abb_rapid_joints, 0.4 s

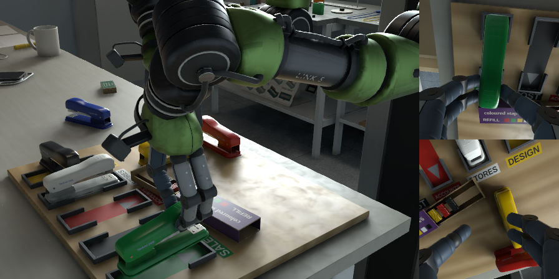R joints -1 2 115 38 -99 122, 477 -145 856, -1 0 -100, -31 -95 0, 47, tips 0 -33 146, 12 31 147, -12 31 147. L joints -8 25 81 38 -100 109, 594 84 836, -7 5 -100, 0 -100 -5, 20, tips 0 19 145, 12 -18 146, -12 -17 146. Torso joints 588. Camera 873 525 1160, -54 -74 -40, -80 59 -1
T_ROB_R: MoveAbsJ [-1.4,2.2,115.2,37.8,-99.5,122.2], vmax, fine, tool0;
T_ROB_R: g_MoveTo 46.9;
T_ROB_R: Set_thumb [0.0,-32.7,145.6];
T_ROB_R: Set_index [11.5,31.4,146.9];
T_ROB_R: Set_middle [-11.5,31.2,146.5];
T_ROB_L: MoveAbsJ [-8.3,24.9,81.0,38.0,-100.3,108.9], vmax, fine, tool0;
T_ROB_L: g_MoveTo 19.6;
T_ROB_L: Set_thumb [0.0,19.2,144.6];
T_ROB_L: Set_index [11.5,-17.6,146.5];
T_ROB_L: Set_middle [-11.5,-17.5,146.5];
Set_torso [588.1];

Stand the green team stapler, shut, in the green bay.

T_ROB_R: g_MoveTo 47.2;
T_ROB_R: Set_thumb [0.0,-33.0,145.6];
T_ROB_R: Set_index [11.5,31.5,146.8];
T_ROB_R: Set_middle [-11.5,31.3,146.4];
T_ROB_L: MoveAbsJ [-7.1,23.2,82.8,40.2,-98.7,107.5], vmax, fine, tool0;
T_ROB_L: g_MoveTo 4.9;
T_ROB_L: Set_thumb [0.0,-0.8,136.6];
T_ROB_L: Set_index [11.5,0.4,138.5];
T_ROB_L: Set_middle [-11.5,1.0,139.0];
